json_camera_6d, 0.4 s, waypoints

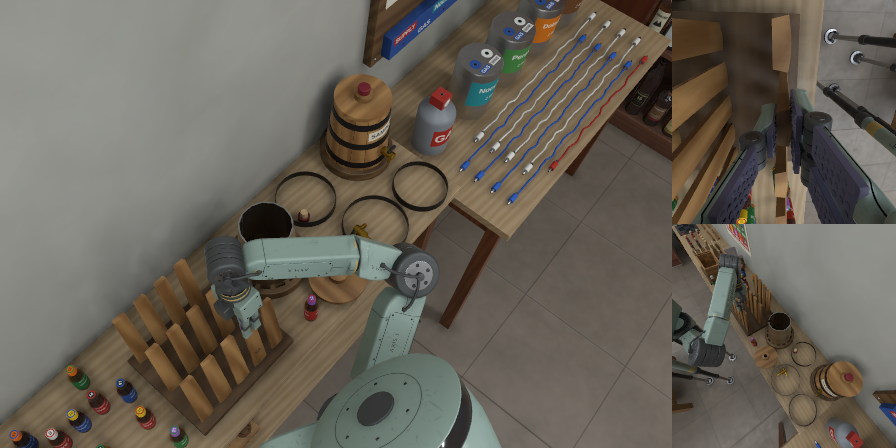R -186 209 1391, 5 58 81, 77 50 -41, 10. Base. Camera 1496, 6 -50 -86
{"arm": {"position": [-0.186, 0.209, 1.391], "rotation": [0.641, -0.644, 0.417, 0.765, 0.498, -0.407], "gripper": 0.010}, "base": [0.000, 0.000, 0.000]}

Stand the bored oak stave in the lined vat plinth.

{"arm": {"position": [-0.183, 0.200, 1.374], "rotation": [0.642, -0.646, 0.414, 0.766, 0.505, -0.398], "gripper": 0.000}, "base": [0.000, 0.000, 0.000]}
